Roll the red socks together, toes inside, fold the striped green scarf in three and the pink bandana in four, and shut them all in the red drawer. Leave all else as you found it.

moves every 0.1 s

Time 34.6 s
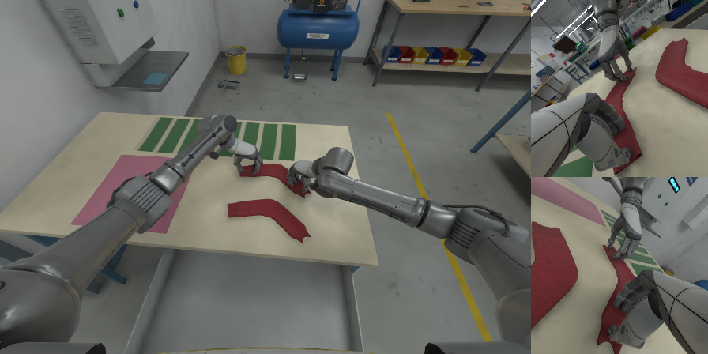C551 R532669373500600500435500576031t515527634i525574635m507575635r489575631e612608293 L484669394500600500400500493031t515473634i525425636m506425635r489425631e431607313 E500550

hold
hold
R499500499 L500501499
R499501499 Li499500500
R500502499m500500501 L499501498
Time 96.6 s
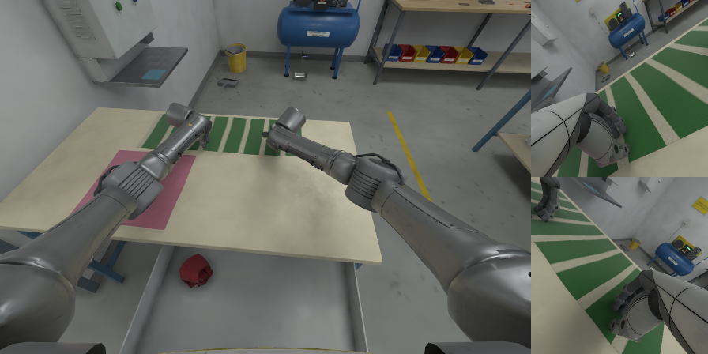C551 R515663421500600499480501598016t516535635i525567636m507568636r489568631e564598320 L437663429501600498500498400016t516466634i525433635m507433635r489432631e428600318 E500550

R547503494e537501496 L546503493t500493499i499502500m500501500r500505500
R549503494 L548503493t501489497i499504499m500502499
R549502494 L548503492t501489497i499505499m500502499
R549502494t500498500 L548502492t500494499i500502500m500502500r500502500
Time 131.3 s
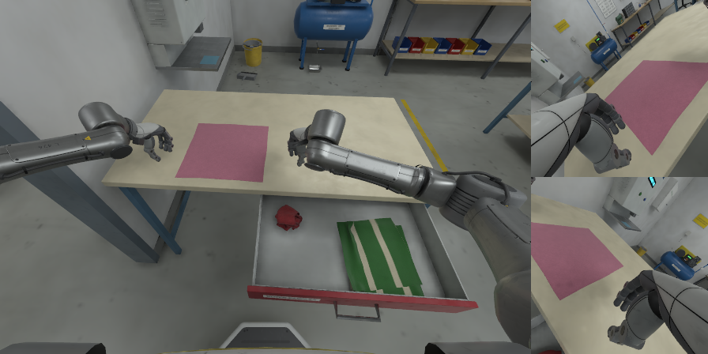C551 R529638381500600500475500597035t514525634i525576635m507576635r489577631e609595306 L412638387500600500466500406035t514475634i525424635m507424636r489424632e363564287 E500550

B532537492
B527530493
B520523495
B513515497
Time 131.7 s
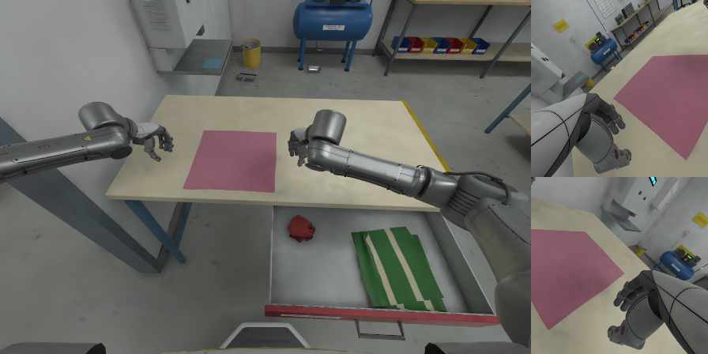C551 R529638381500600500475500597035t514525634i525576635m507576635r489577631e610595305 L412638386500600500466500406035t514475634i525424635m507424636r489424632e363564286 E500550

B506507499
hold
hold
hold
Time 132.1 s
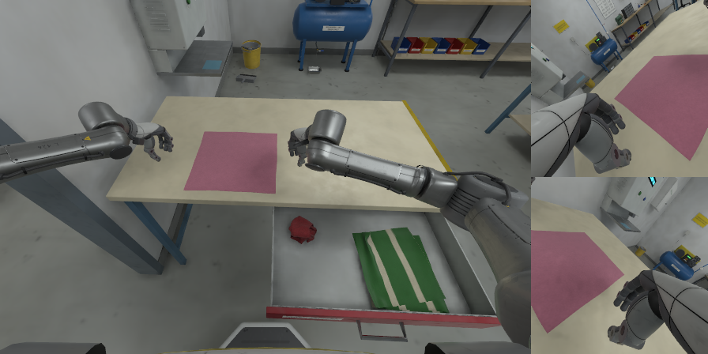C551 R529637381500600500475500597035t514525634i525576635m507576635r489577631e609595306 L411637387500600500466500406035t514475634i525424635m507424636r489424632e362564287 E500550

hold
hold
hold
R501499498
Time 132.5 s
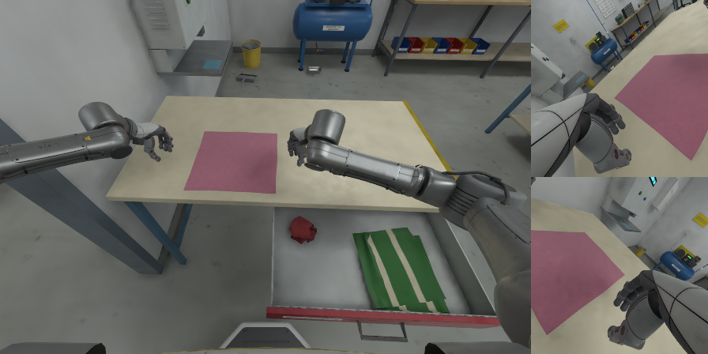C551 R528638381500600500475500597035t514525634i525576635m507576635r489577631e609595306 L411638387500600500466500406035t514475634i525424635m507424636r489424632e362564287 E500550

hold
hold
R497502503500501500500t500499500i500501500m500501500r500501500 L505501503500499500500t500501500i500498500m500498499r500498500
R492505509500503500500t499495500i500505500m500505500r500504500 L510505508500497500500t499505500i500495500m500494499r500494500
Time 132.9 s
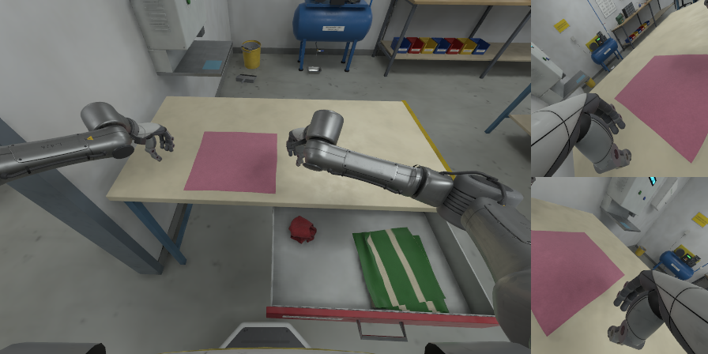C551 R528638382500600500476500597035t514525634i525576635m507576635r489577631e608596307 L412638388500600500467500406036t514475634i525423635m507424635r489423632e362565288 E500550

R486509516500505500500t499492500i500508500m500508500r500508500 L517509514500495500500t499508501i500492501m500491500r500491500
R480513522500507501500t498490500i500510500m500510500r500510500 L523513520500493500500t498509500i500491500m500491500r500490500
R475516528500509501500 L530517525500491500500m500494500
R472519532501510500500 L534519528500490500500
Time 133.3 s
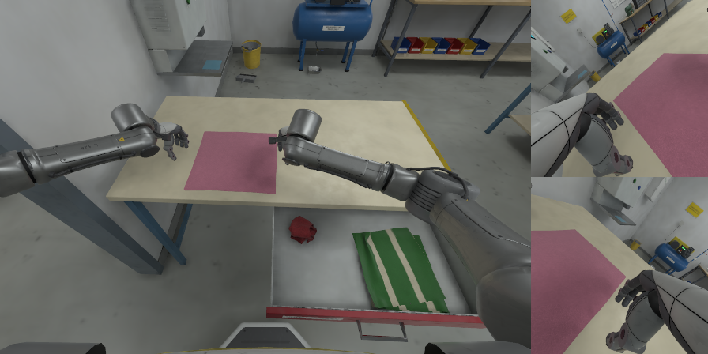C551 R519644391499600499486501599055t513515634i525587635m507586635r489587631e594599312 L421644396500600499477499403055t513484634i525413635m507413635r489413632e371574297 E500550

R471520531501510500500 L533520528500490500500
R474520528501509501500 L531520526501491500500t500501500
R480519522501507501500 L525520520501493500500
R486519515501505500500e467500505 L518520513501495500500
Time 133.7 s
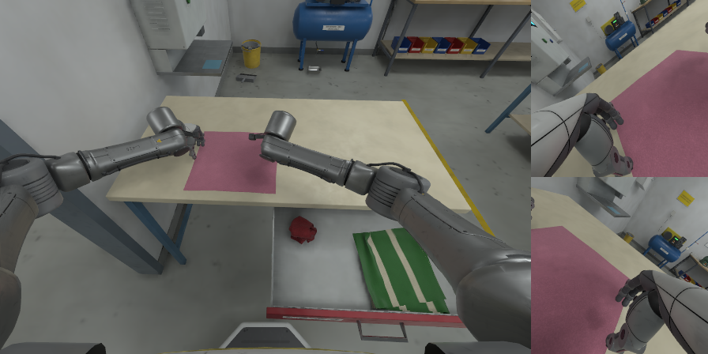C551 R507655405499600498500502600057t513514634i525588635m507587635r489588631e574601316 L435655408501600499491499400057t513486634i525413635m507413635r489412632e387584306 E500550

R492519508e477502502 L511519506
R498518502502501500500e486506498 L505518502
R500516499501501500500e491505497 L502516500
R501512499 L501512499
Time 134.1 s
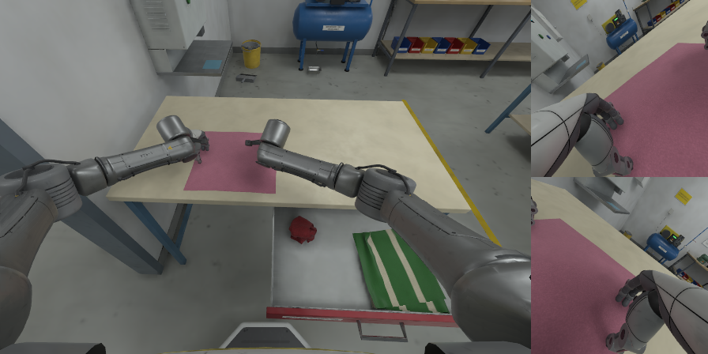C551 R505662407499600499502501600057t513514634i525588635m507587635r489588631e567602316 L437662410501600499492499400057t513486634i525413635m507413635r489412632e393589308 E500550

R501506499 L501506498
L500501498500499500500
hold
R501502499m500501501 L501501499
Rt500503500i500498500m500499501r500498500 Lt500498500i500502500m499501501r500502500
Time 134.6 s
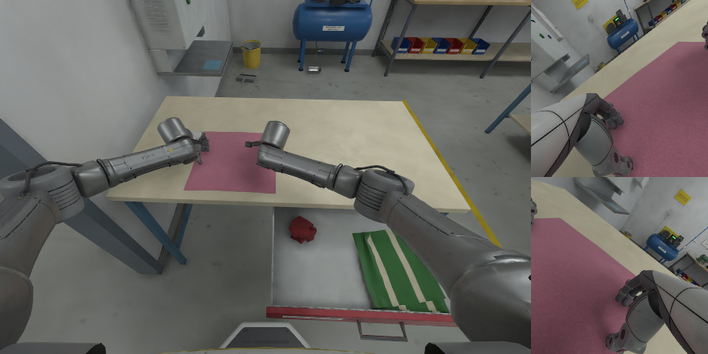C551 R505663407499600500502500600057t513514634i525587635m507587635r489588631e567603317 L437663410501600500492500400057t513486634i525413635m507412635r489412632e393591309 E500550

Rt501506500i500495500m500496501r500495500 Lt501495500i500505500m500504501r500505500
Rt501505500m500495500 L500502499
Rt501505500i500495500r500495500 Lt501496500i500505500m500505500r500505500
Rt501504500i500495500m500495500r500495500 Lt501496500i500504500m500505500r500506500
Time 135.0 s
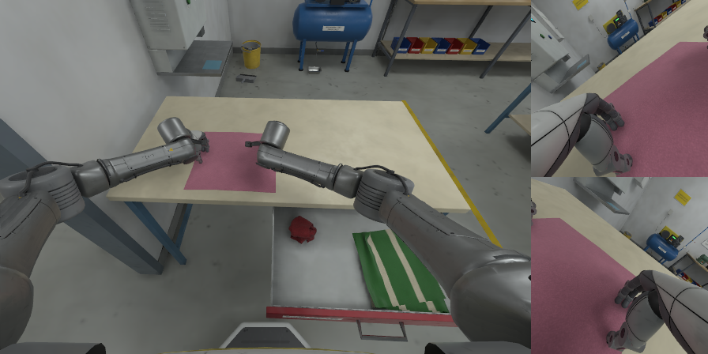C551 R505663407499600500502500600048t513518634i525582635m507583635r489582631e567603317 L437663411501600500492500400049t513482634i525418635m507416635r489417632e393591309 E500550

Ri500495500m500496500r500495500 Li500504500r500506500
Rt501504500i500495500m500496500r500495500 Lt501496500i500504500m500504500r500506499
Rt501505500i500495500m500496500r500495500 Lt501496500i500504500m500504500r500506500
Ri500495500m500496501r500495500 Li500504500m500504500r500506500
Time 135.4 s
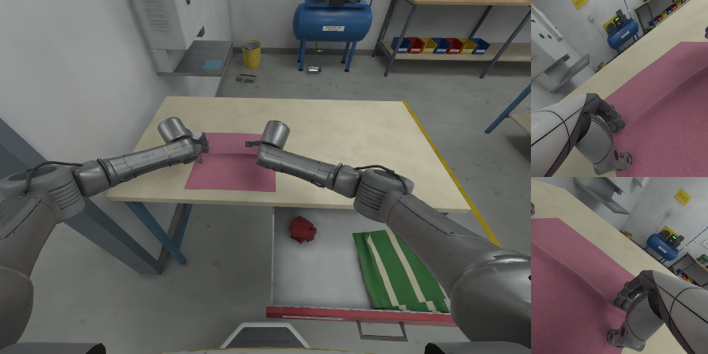C551 R505663407499600500502500600040t514521634i525576635m507578635r489576631e567603317 L437663411501600500492500400041t514479634i525423635m507421635r489425631e393591309 E500550

Rt501505500i500495500m500496501r500495500 L501502498t501496500i500504500m500504500r500505500
Rt501505500i500495500m500496500r500495500 Lt501496500i500504500m500504500r500506500
Rt501505500i500495500m500495500r500495500 Lt501496500i500504500m500504500r500506500
Rt501506500i500495500m500495500r500495500 Lt501495500i500504500m500504500r500505500
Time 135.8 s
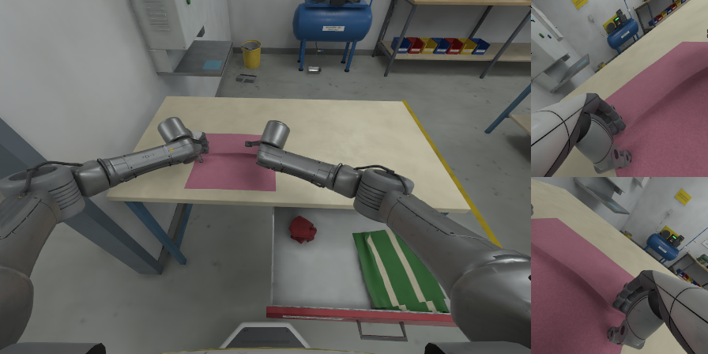C551 R505663407499600500502500600031t514524634i525570635m507572635r489570632e567602317 L437663411501600500493500400034t514477634i525427635m507425635r489433632e393591309 E500550

Rt501506500i500495500m500496500r500495500 Li500504500m500504500r500506500
Rt501506500i500495500m500495500r500495500 Lt501495500i500504500m500504500r500506500
Rt501507500i500495500m500496500r500494500 Lt501495500i500504500m500504500r500506500
Rt501507500i500495500m500495500r500494500 Lt501495500i500504500m500504500r500506500
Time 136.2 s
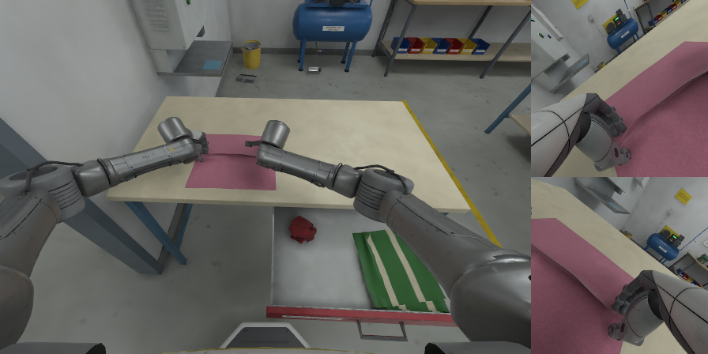C551 R505663407499600499502501600020t515529635i525564636m507567635r489563632e566602317 L437663411501600499492500400026t515473634i525432635m507430635r489440632e393591309 E500550

Rt501507500i500495500m500495500r500494500 Lt501495500i500504500m500504500r500506500
Rt501508499i500494500m500495500r500494500 Lt501494500i500504500m500504500r500506500
Rt501508499i500494500m500495500r500494500 Lt501494500i500504500m500504500r500506499
Rt501508499i500494499m500495500r500494500 Lt501494500i500504500m500504500
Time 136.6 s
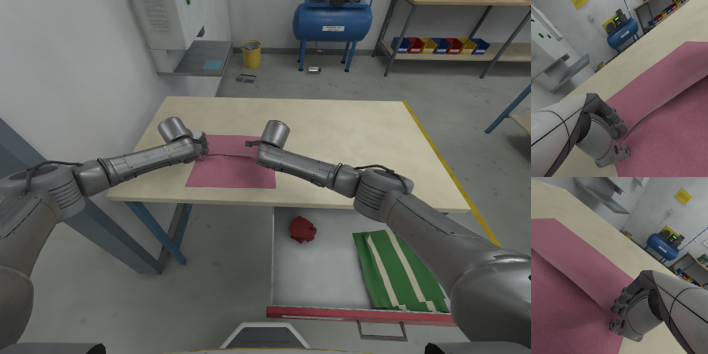C551 R505663407499600500502500600007t516536635i525558636m507561635r489556632e566602317 L437663411501600499492499400016t515468634i525436635m507435635r489447631e393591309 E500550

Ri500494499m500495500r500495499 Lt501494500i500505500m500504500
Rt501506500i500494499m500495500 Lt501494500i500504500m500504500r500501500
Rt500501500m500495500 Lt501494500i499505500m500504500
Rm500494500 Lt501493500i499505500m500504500
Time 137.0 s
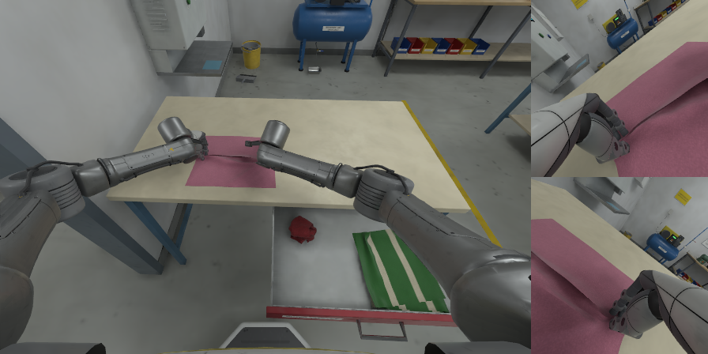C551 R505663407499600500502500600003t516537635i526554636m507557636r489552631e566602317 L437663411501600499492500400007t516463635i525441636m507440635r489449631e393591309 E500550

Rt501504499i499498499m500496499 Lt501493500i500506500m500504501
Rt501511498i498497499m499498499 Lt501497499i500506499m500505500
Rt502517496i498494498m499497498 Li500507498m500505500
Rt502520494i498492497m499496497 Lm499506499
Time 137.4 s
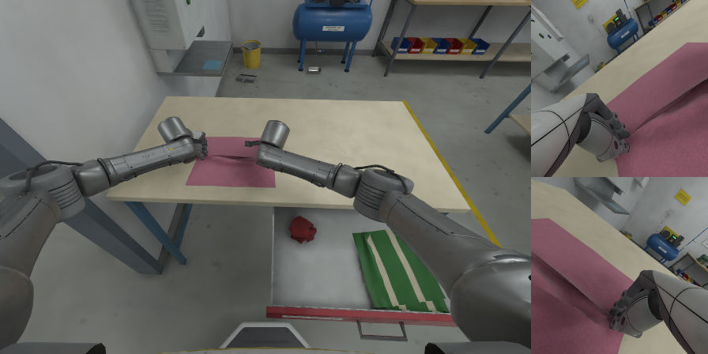C551 R505663407499600500502500600000t516538635i525553635m506556636r489552631e566602317 L437663411501600500492500400001t516463635i526445636m507445636r489449631e394590309 E500550

Rt502520493i498491496m500494497 Lt501492498i499503499m499501499
Rt502519493 Lt502486497i498505498m499501499
Rt502519494 Lt502481495i497508497m500502498
Rt502518494 Lt502481494
Rt502518494 Lt502482494
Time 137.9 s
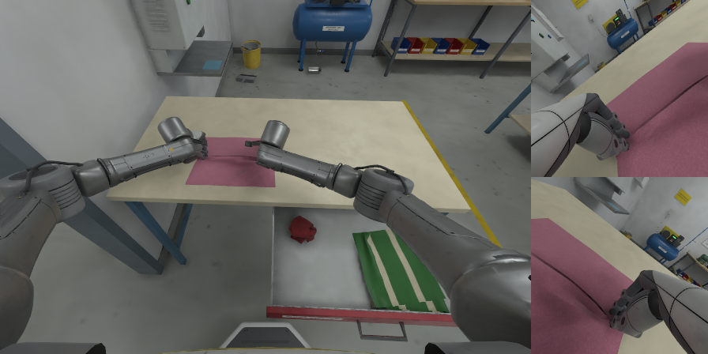C551 R505663407499600500502500600000t517540635i526554635m507556636r489552631e566602317 L437663411501600500493500400000t517460635i525445636m507444635r489449631e393591309 E500550

Rt502518494 Lt502483494i497510496m500504498
Rt502518494 Lt502483494
Rt502518494 Lt502483494
Rt502518494 Lt502483494
Rt502518494 Lt502483494
Rt502518494 Lt502483494
Rt502518494 Lt502483494
Rt502518494 Lt502483494
Rt502518494 Lt502483494
Rt502518494 Lt502483494
Rt502518494 Lt502483494
Rt502518494 Lt502483494
Rt502518494 Lt502483494
Rt502518494 Lt502483494
R502503499499500500500t502518494 Lt502483494
Rt502518494 Lt502483494
Rt502518494 Lt502483494
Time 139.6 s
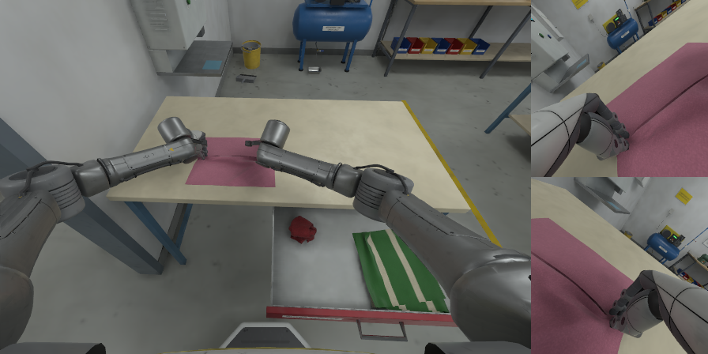C551 R505663407499600499502501600000t517540635i526554635m507556636r489552631e566602317 L437663411501600500493500400000t517460635i525445636m507444635r489449631e393591309 E500550

Rt502518494 L500503499499500500500t502483494
Rt502518494 Lt502483494
Rt502518494 Lt502483494
Rt502518494 Lt502483494
Rt502518494 Lt502483494
Rt502518494 Lt502483494
Rt502518494 Lt502483494
Rt502518494 Lt502483494
Rt502518494 Lt502483494
R502501498t502518494 L500501498t502483494
R502495499t502518494 L500495499t502483494
